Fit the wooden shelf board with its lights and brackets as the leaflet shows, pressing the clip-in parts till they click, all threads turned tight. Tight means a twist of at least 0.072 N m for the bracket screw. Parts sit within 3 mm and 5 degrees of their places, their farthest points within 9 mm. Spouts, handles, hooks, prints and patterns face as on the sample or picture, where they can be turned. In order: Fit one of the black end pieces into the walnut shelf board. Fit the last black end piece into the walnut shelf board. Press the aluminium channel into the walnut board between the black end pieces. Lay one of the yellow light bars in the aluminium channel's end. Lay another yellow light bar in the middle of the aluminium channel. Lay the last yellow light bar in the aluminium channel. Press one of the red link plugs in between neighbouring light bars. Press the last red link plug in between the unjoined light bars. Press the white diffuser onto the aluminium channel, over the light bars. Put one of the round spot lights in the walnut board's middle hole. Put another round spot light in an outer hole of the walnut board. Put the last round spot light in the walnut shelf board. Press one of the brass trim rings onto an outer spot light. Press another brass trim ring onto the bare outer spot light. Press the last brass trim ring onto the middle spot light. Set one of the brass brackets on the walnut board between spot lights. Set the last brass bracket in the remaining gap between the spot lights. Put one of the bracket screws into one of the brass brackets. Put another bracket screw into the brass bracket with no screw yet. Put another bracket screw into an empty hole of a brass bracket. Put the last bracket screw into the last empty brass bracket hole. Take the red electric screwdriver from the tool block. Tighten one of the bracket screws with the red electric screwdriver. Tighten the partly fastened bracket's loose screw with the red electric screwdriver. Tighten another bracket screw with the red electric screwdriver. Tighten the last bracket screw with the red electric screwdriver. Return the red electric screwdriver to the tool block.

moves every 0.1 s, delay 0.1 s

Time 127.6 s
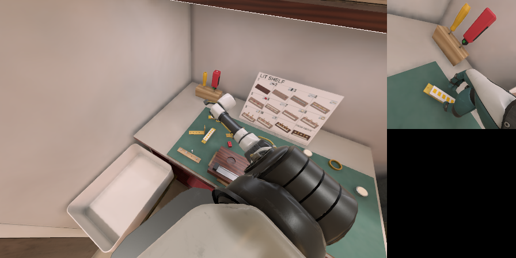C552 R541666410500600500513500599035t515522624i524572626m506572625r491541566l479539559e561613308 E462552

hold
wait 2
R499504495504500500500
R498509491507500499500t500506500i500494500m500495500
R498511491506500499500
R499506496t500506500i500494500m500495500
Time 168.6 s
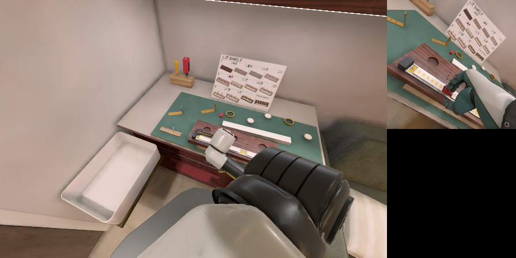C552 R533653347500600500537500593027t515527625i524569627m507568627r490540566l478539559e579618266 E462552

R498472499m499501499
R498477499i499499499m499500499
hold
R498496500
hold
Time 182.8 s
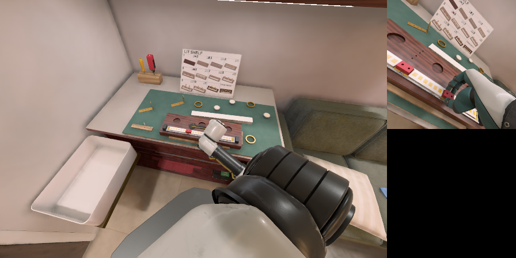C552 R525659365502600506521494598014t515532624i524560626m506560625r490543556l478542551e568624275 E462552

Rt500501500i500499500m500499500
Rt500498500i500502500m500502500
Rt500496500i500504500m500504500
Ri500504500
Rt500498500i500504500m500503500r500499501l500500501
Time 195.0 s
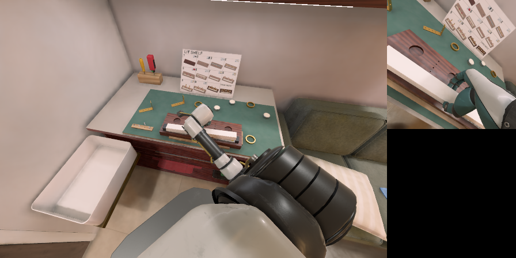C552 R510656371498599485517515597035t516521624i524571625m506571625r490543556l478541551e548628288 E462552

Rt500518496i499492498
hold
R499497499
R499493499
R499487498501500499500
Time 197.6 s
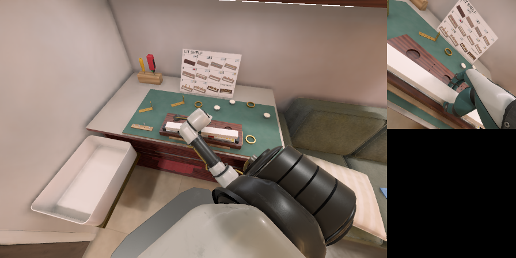C552 R510651368506600501519498598035t515521624i523571625m506571625r490543556l478541551e542631280 E462552

R496502502495500502500
R499503502496500503500
R501504502495500504500
R502503503494500504500
R502503504493500503500
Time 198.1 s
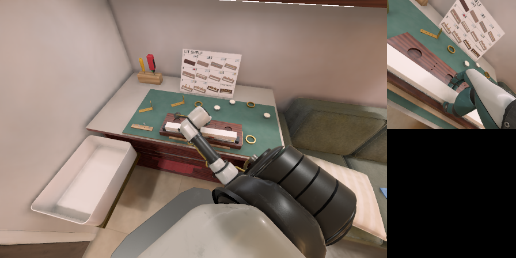C552 R509653369501600492520507598035t515521624i523571625m506571625r490543556l478541551e545629285 E462552

R501503504493500503500
R500504503495500502500
R500505501497500501500
R500505500498500500500
R499503497
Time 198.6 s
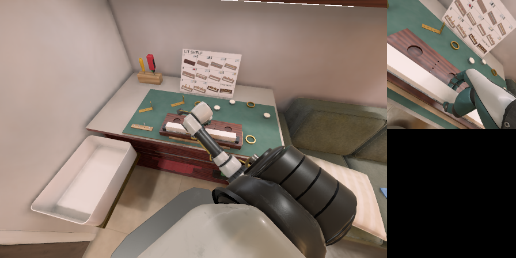C552 R510656370498599484520516597035t515521624i523571625m506571625r490543556l478541551e546628289 E462552

R498500495501500500500
R498499493505500499500
R498499493510500498500
R498501493513500497500
R498502495512500497500
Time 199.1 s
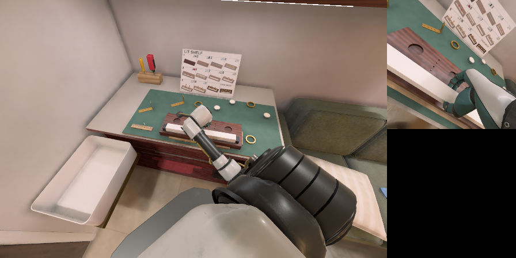C552 R509657369500600491520509598035t515521624i523571625m506571625r490543556l478541551e545630282 E462552

R499502497509500498500
R499501498
hold
hold
Rt500513497i500494499m500493497
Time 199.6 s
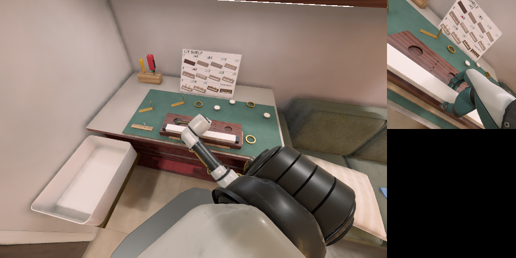C552 R509658368502600501520498598035t515521624i523571625m506571625r490543556l478541551e544631277 E462552

Rt500505499i500498500m500498499
Rt500499500i500501500m500501500
Rt500497500i500503500m500503500
Rt500495500i500505500m500505500
Ri500505500m500505500r500500503l500500503
Rt500498500i500503500r500499504l500499503
Rm500501500r500498507l501498506
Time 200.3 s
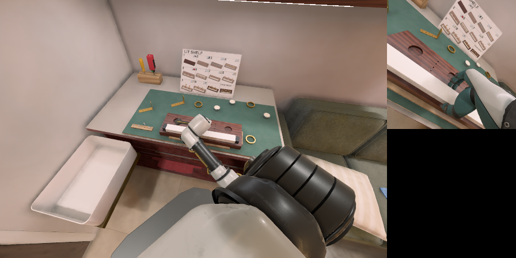C552 R509658368502600501520498598046t515516624i524577625m506577625r490542558l478541553e544631277 E462552

R500498500r500499504
R500493500r500501503l500500503
R499488498499500501500r500500502l500500502
R498487493r500500502
R497490487499500501500
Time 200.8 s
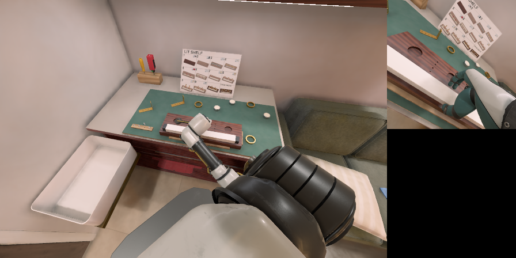C552 R509656368501600501520499598047t515516624i524577625m506578625r490541564l478539558e545631278 E462552

R496495484r500499501l501500501
R496497484500501501500r500499501
R496500487
R497502491
R498504495
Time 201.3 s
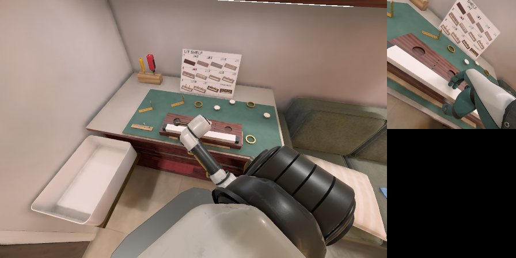C552 R508654362500600500521500598047t515516624i524577625m506578625r490540566l479539559e543632272 E462552

R499505498499500499500
R499507498
R500511497498500499500
R500516496497500500500
R500520496495500499500
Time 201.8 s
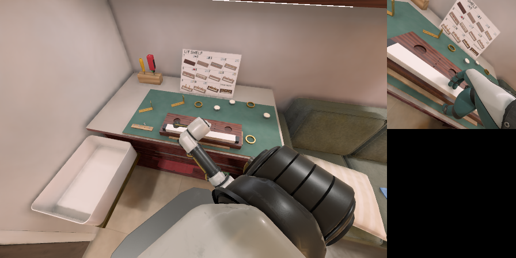C552 R508656361500600501521499598046t515516624i524577625m506577625r490540566l479539559e542632272 E462552

R500520496
R500519495i500500501
hold
Rm500500502
Ri500500502
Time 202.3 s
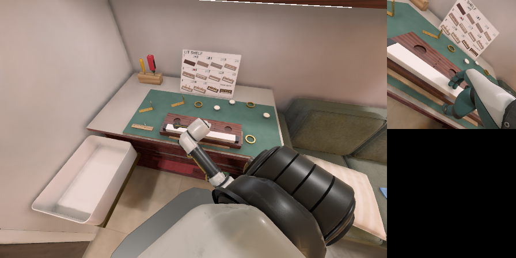C552 R508656362501600503521497598046t515516624i524577624m506577624r490540566l479539559e542632272 E462552

R500515496m500501502
R500509497495500500500i500501502
R500504498
R499498499497500500500
R499490500
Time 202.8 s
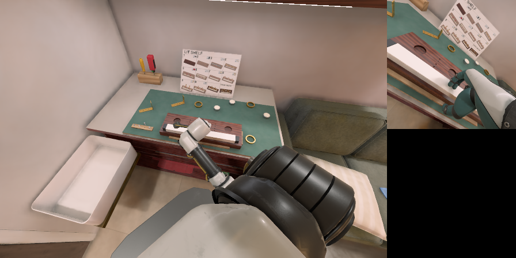C552 R508655361500600501521499598046t515516624i524577626m506577626r490540566l479539559e542632272 E462552

R499481500i500501500
R499473499t500496500i500505499m500504499
R498472499
R499477499500500500500i500503499
R499487500
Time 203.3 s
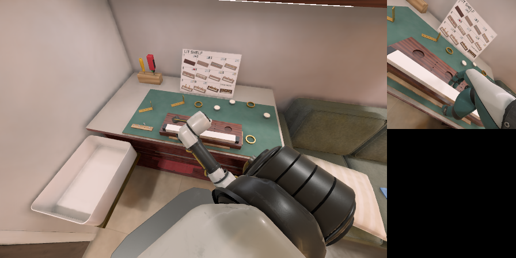C552 R508645361500600500521500598054t515513624i524582626m506581625r490540566l479539559e541632276 E462552

hold
hold
R499499499 B500499500
B503492500
B508479500
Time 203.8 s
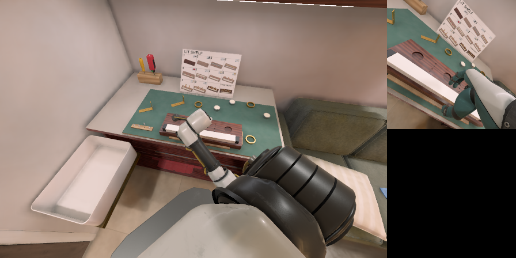C552 R508644361501600500521500598055t515512624i524582625m506582625r490540566l479539559e541632277 E462552

B514464500
B518453500
B520446501
B520447501
B518454500
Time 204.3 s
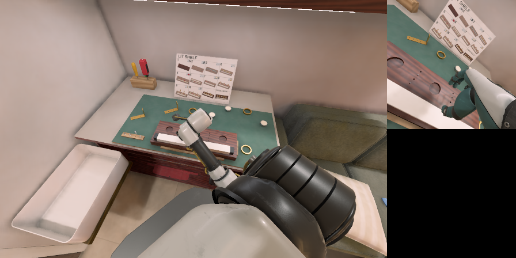C552 R508645361500600500521500598055t515512624i524582625m506582625r490540566l479539559e541632275 E462552

B514465500
B507480500
hold
hold
hold
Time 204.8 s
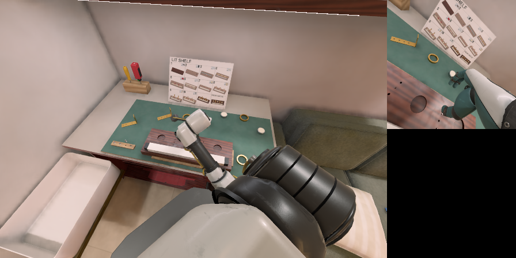C552 R507644360500600500521500598055t515512624i524582625m506582625r490540566l479539559e539632274 E462552

hold
hold
hold
hold
hold
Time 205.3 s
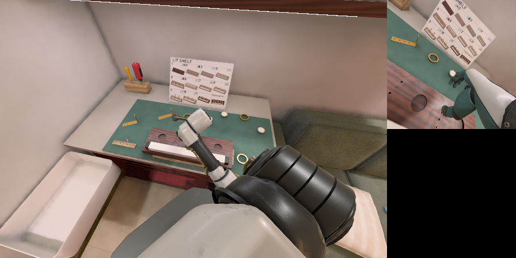C552 R508645361500600500521500598055t515512624i524582625m506582625r490540566l479539559e541632276 E462552

hold
hold
hold
R507501509
R516503519
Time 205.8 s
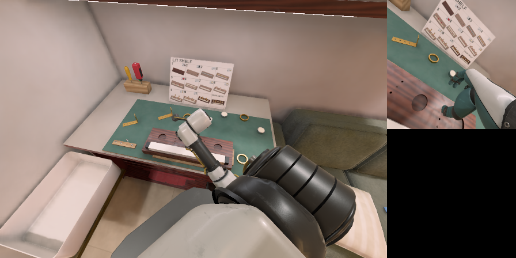C552 R508645362500600500521500598055t515512624i524582625m506582625r490540566l479539559e542631277 E462552

R526505530
R532506538501500500500
R535506542
R535506542
R535506542501500500500
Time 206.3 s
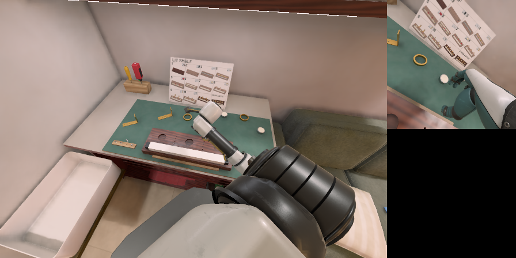C552 R523648379500600500521500598055t515512624i524582625m506582625r490540566l479539559e565620292 E462552

R535506542
R536506542
R536506542
R536506543502500500500
R534507542
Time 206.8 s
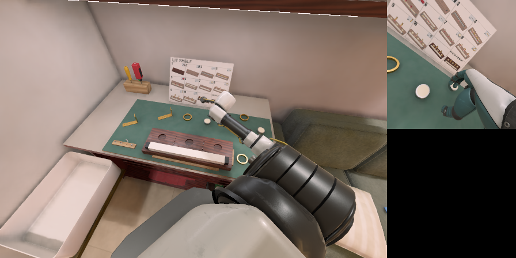C552 R540652400500600501521499598055t515512624i524582625m506582625r490540566l479539559e574609304 E462552

R531509537
R526512531
R516514519
R507514509
R501509502501500499500
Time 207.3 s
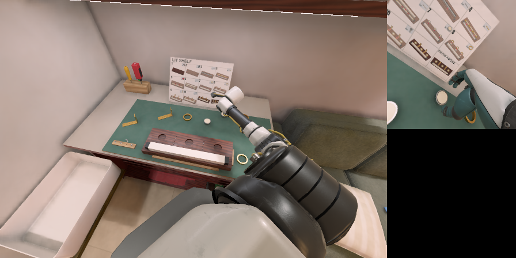C552 R552658413500600502521498598055t515512624i524582625m506582625r490540566l479539559e569608310 E462552

hold
hold
hold
R499506499
R498513500
R498519500
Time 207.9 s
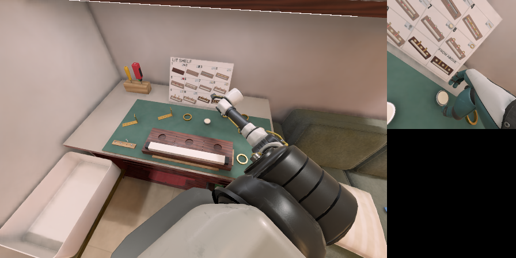C552 R552661414501600502521498598055t515512624i524582625m506582625r490540566l479539559e566609310 E462552

R498518500t500506500i500495500m500495500
R499513499
R499507499i500495500m500495500
R500502499t500504500i500495500m500495500
Rt500504500i500495500m500495500
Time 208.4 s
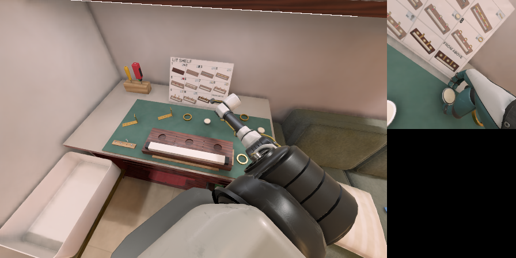C552 R551668414501600502521498598044t515517624i524576625m506576625r490540566l479539559e562611309 E462552

Rt500504500i500495500m500495500
Rt500504500i500495500m500495500
Rt500501500i500499500m500499500
Rt500506499i500498499m500498499l500500499
Rt501511498i499497499m500496498r500500497l500500497
Rt501512498i499495499m500495498
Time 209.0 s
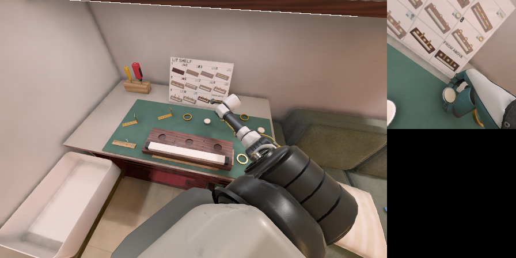C552 R551669414501600502521497598037t515520625i524572625m506572625r490540565l479539559e562611309 E462552

Rr500500497l501500497
Rt501512498i499494499m500494499r500500497l501501498
Rl501501498
R499496499r500500497l500500498
R499493499
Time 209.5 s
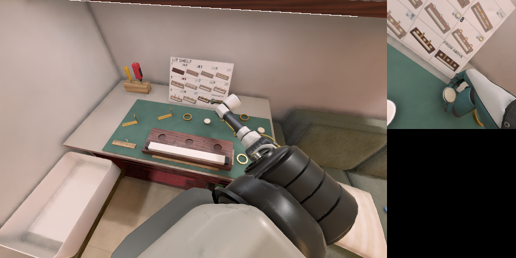C552 R551669414501600502521497598036t515521624i523572625m506572625r490540561l479540555e562611309 E462552

R499485499i500494499m500494498r500501497l500500498
R499474498
R492465491501494500500
R480462479500486500500t500512498r500501498l500501499
R467469466500478500500
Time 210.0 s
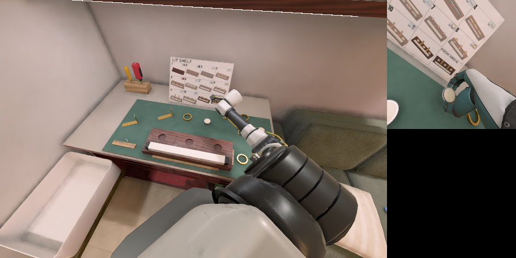C552 R548657411501600503514497599035t515521624i524571625m506571625r490541557l479540552e571608308 E462552

R459481457499472500500
R454493452499469500500r499502499l500501499
R453498452499468500500
R453500453499468501500
R453500453499468501500
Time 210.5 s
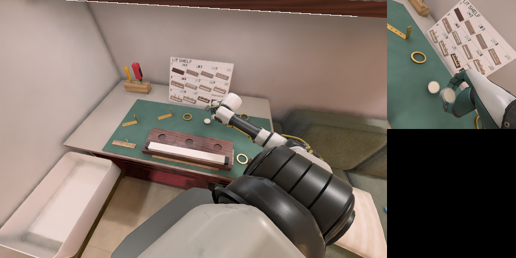C552 R530653392500600503471497596035t515521624i524571625m506571625r490543556l478542551e582603301 E462552

R453499453499468501500
R453499452499467501500
R453499453500467500500
R452499453500467501500
R454501456500470501500
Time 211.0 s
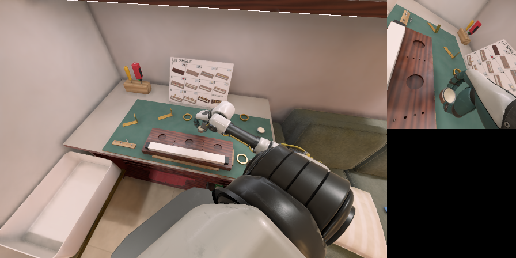C552 R506653367499600502423498563035t515521624i524571625m506571625r490543556l478542551e581610294 E462552

R459504460500473501500
R469508470500479500500
R481512482499487500500
R491512492
hold
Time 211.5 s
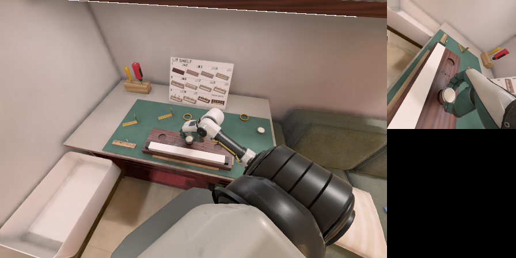C552 R494657355498600501408498538035t515521624i524571625m506571625r490543556l478542551e570620288 E462552

Rt502512498
hold
hold
hold
hold
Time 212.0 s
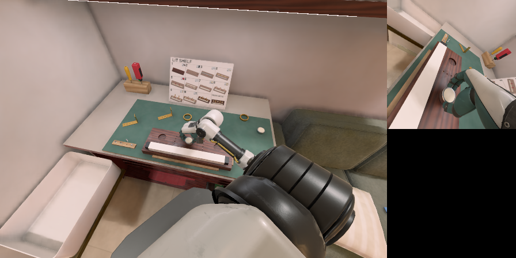C552 R494658355498600501408498538035t516521624i524571625m506571625r490543556l478542551e568621287 E462552

R499499500
hold
hold
R499498500
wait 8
R500500500501499500500
R501502500
R502503500
R501504500
R500504500
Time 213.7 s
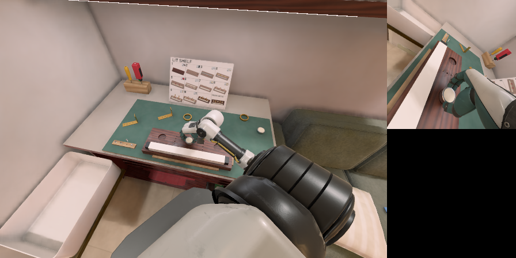C552 R494659355498600502407497537035t516521624i524571625m506571625r490543556l478542551e569621287 E462552

R499506499t500511498
R499505499
R500504500500500500500
hold
hold
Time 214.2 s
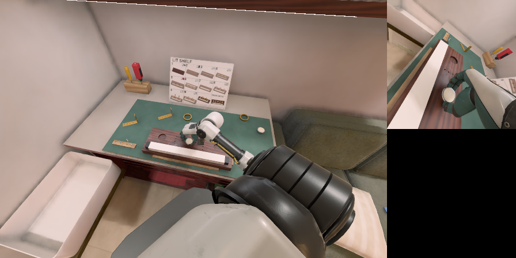C552 R494661355497600502407497537035t516521624i524571625m506571625r490543556l478542551e568621286 E462552

hold
Rt499506499i499497499m500497499
Rt501500500i500499500m500499500
Rt500498500i500502500m500502500
Rt500496500i500504500m500504500
Rt500493500i500507500m500507500r500499502l500499501
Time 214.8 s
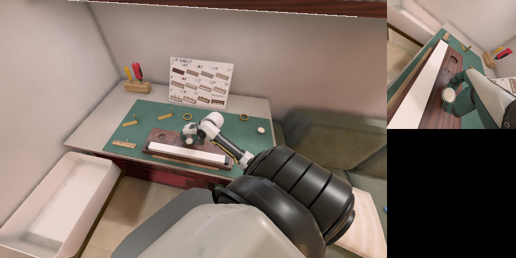C552 R494661355497600502407497537039t516520624i524573625m506573625r490543556l478542551e569621286 E462552

Rt499493500r501496504l500500503
Rt499494500r500499505l500499503
Rt499496500i499501500r500499503l501498506
R499493501t499494500i499503500m500503500r500501505
R501482503l500500503
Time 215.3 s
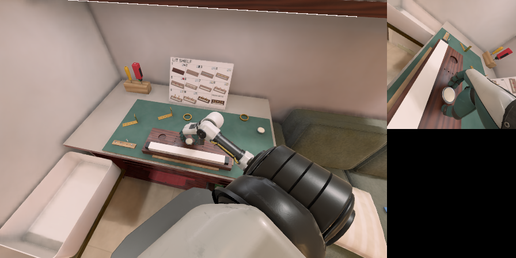C552 R494661355497600502407497537052t515513624i524579625m506580625r490541561l478540556e569621286 E462552

R507475512t500498500i500502500m500502500l500500502
R516476526t500502500r500500502
R524484539t500503500
R529491547r500499501
R530496549r500499501l501500501
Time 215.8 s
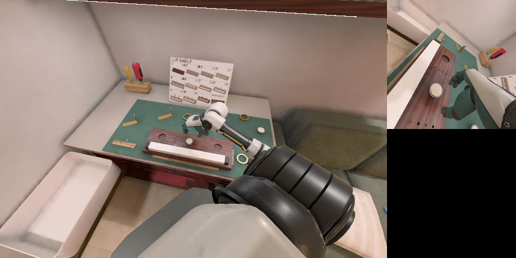C552 R500653364498600502407497537057t515511624i524582625m507582625r490541565l478539559e577611297 E462552

R530498548500500500500
R530498547
R530499547
R528503543
R523510537
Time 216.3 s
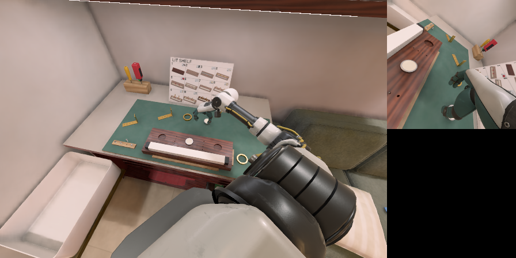C552 R516653390497600501407497537056t515511624i524582625m507582625r490540566l479539560e575601312 E462552

R516516526
R507517512
R502512502
R500506498
hold
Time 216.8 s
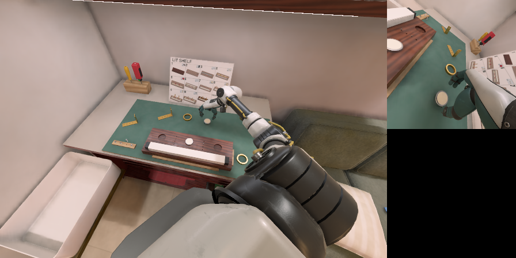C552 R522660398497600501407497537056t515511624i524582625m507582625r490540566l479539560e568604315 E462552

hold
R499498499
R499499499
R499505499
R500512498
R500517497
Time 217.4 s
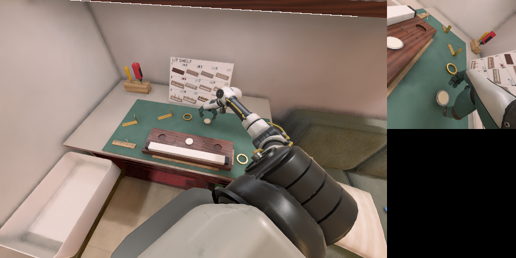C552 R522661398497600501407497537056t515511624i524582625m507582625r490540566l479539560e568604315 E462552

R500517498t500505500i500495500m500495500
R500513499
R499507499t500505500i500495500m500495500
R499502499t500504500i500495500m500495500
Rt500504500i500495500m500495500
